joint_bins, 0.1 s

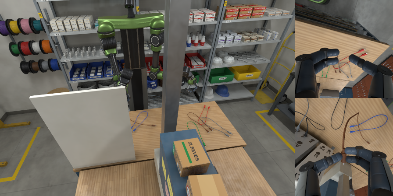R joints -17 26 114 -38 -109 -138, 580 -133 325, 10 2 -99, -70 71 -6, 5, tips 0 -12 128, 12 10 130, -12 10 131. L joints 50 -12 128 -22 -81 -129, 303 519 152, 22 4 -97, -17 99 0, 21, tips 0 20 130, 12 -18 130, -12 -19 130. Torso joints 763. Base. Camera 1507 -64 1113, -78 9 -63, 14 99 -3

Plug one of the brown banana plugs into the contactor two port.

135 127 118 127 131 140 0 128 129 127 128 127 128 128 127 127 128 128 128 128 128 128 42 128 128 128 128 128 128 128 128 128 128 128 128 128
